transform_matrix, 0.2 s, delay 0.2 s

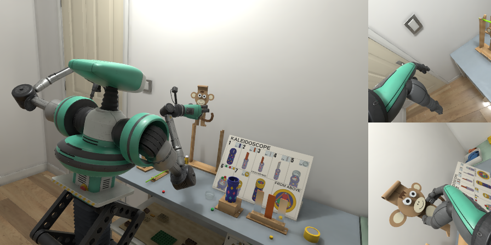R 558 -145 405, 98 16 -9, 17 -99 1, 39, tips 13 19 124, 23 72 125, 6 75 125, -11 43 56, -22 42 51. L 381 462 379, 0 0 -100, -100 0 0, 96, tips 15 12 123, 23 -106 124, 6 -106 125, -10 -40 66, -22 -39 60. Base. Camera -583 -755 677, 82 51 -27, 54 -84 8
right matrix: 0.088 0.165 0.982 0.558 0.025 -0.986 0.164 -0.145 0.996 0.010 -0.091 0.405; gripper: 0.039; thumb: 0.013 0.019 0.124; index: 0.023 0.072 0.125; middle: 0.006 0.075 0.125; ring: -0.011 0.043 0.056; little: -0.022 0.042 0.051
left matrix: 0.000 -1.000 -0.001 0.381 -1.000 0.000 -0.001 0.462 0.001 0.001 -1.000 0.379; gripper: 0.096; thumb: 0.015 0.012 0.123; index: 0.023 -0.106 0.124; middle: 0.006 -0.106 0.125; ring: -0.010 -0.040 0.066; little: -0.022 -0.039 0.060
base: 0.000 0.000 0.000

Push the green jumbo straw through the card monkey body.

right matrix: 0.087 0.165 0.982 0.558 0.024 -0.986 0.164 -0.146 0.996 0.009 -0.090 0.405; gripper: 0.024; thumb: 0.017 0.041 0.119; index: 0.022 0.062 0.123; middle: 0.006 0.064 0.122
left matrix: 0.000 -1.000 0.000 0.381 -1.000 0.000 0.000 0.462 0.000 0.000 -1.000 0.380; middle: 0.005 -0.106 0.125; ring: -0.010 -0.040 0.067
base: 0.005 -0.127 0.004
